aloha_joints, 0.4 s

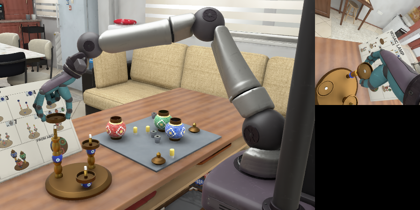R joints 15 44 62 79 -34 43 -7, 593 283 228, -1 -1 -100, 62 78 -1, 53, tips 15 12 124, 24 80 126, 6 81 125, -10 42 56, -22 42 51. Torso joints 595. Base. Camera -220 772 566, 61 -73 -31, -76 -65 2
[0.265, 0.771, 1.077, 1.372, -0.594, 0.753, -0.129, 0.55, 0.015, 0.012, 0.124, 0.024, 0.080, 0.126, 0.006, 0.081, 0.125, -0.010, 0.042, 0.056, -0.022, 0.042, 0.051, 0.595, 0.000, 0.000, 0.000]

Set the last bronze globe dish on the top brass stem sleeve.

[0.254, 0.783, 1.074, 1.372, -0.614, 0.739, -0.113, 0.40, 0.016, 0.024, 0.123, 0.024, 0.074, 0.125, 0.006, 0.075, 0.124, -0.010, 0.042, 0.056, -0.021, 0.041, 0.052, 0.595, 0.000, 0.000, 0.000]
